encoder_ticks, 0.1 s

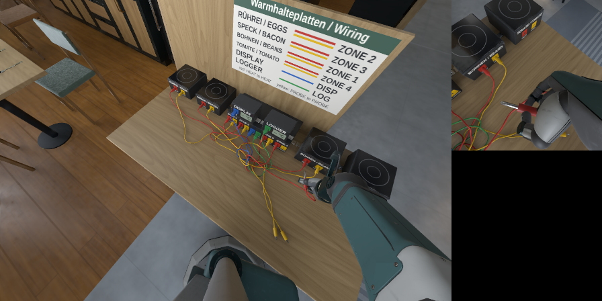R joints -79 18 117 29 93, 121 493 992, -55 35 -76, 81 -3 -59, 1, tips 15 36 106, 18 59 108, 6 45 62. Torso joints 646. Base. Head 108 62. Camera -80 234 1579, -15 45 -88, 95 31 0
1147,2256,3381,2379,3102,1,15,36,106,18,59,108,6,45,62,646,0,0,2048,3280,2753

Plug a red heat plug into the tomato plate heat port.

1148,2257,3381,2380,3105,0,17,44,102,20,51,103,6,45,62,646,0,0,2048,3280,2753
